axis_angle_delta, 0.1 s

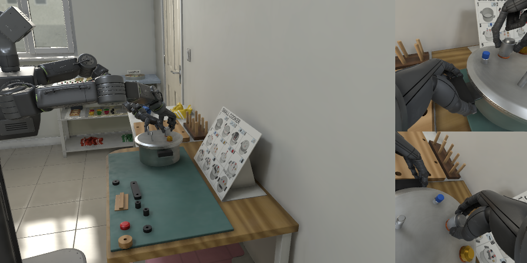R 638 -68 149, 0 0 -100, 94 35 0, 25, tips 13 19 105, 20 57 106, 5 58 106, -8 36 47, -18 35 43. L 614 59 92, -10 -63 -77, -99 16 0, 60, tips 13 -3 105, 18 -76 105, 3 -76 105, -11 -76 102, -23 -77 91. Base. Camera 184 -1386 624, 40 86 -33, 91 -42 0

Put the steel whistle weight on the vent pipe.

right position: 0.0 0.0 0.0; gripper: 3.2; thumb: 0.0 -0.3 0.0; index: 0.0 0.5 0.0; middle: 0.0 0.5 0.0; ring: 0.0 0.0 0.0; little: 0.1 -0.1 0.1
left position: 0.0 0.0 0.0; rotation: -0.52 0.40 0.76 0.1; gripper: 4.5; thumb: 0.1 -0.7 0.0; index: 0.0 0.3 -0.1; middle: 0.0 0.1 0.0; ring: 0.1 0.0 0.0; little: 0.0 0.0 0.0
base: 0.0 0.0 0.0
